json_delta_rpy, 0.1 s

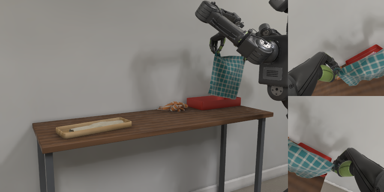R 468 -158 341, 12 12 -99, 99 -7 11, 0, tips 15 41 125, 22 51 126, 4 49 126, -13 47 122, -27 49 109. L 459 86 383, 11 0 -99, -99 -10 -11, 0, tips 15 -45 122, 21 -57 125, 4 -56 125, -12 -51 121, -28 -53 110. Base. Camera -851 1285 376, 88 -45 -16, -46 -89 0

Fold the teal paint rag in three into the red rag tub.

{"right": {"position": {"x": -0.4, "y": -1.1, "z": 6.2}, "rotation": {"roll": -1.5, "pitch": 0.1, "yaw": 0.6}}, "left": {"position": {"x": 0.0, "y": 0.1, "z": -0.8}, "rotation": {"roll": 0.2, "pitch": -0.3, "yaw": -0.8}}}
